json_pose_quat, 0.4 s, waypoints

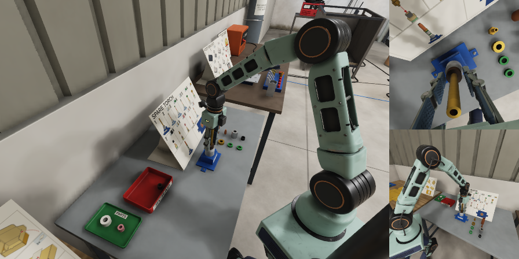R 490 84 109, 1 0 -100, 39 -92 0, 42. Base. Camera -54 491 721, 68 -40 -62, -49 -87 3
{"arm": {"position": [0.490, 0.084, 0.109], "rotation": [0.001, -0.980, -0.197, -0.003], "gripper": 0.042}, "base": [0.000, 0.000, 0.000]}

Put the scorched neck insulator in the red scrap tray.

{"arm": {"position": [0.491, 0.084, 0.109], "rotation": [0.001, -0.980, -0.199, -0.004], "gripper": 0.027}}
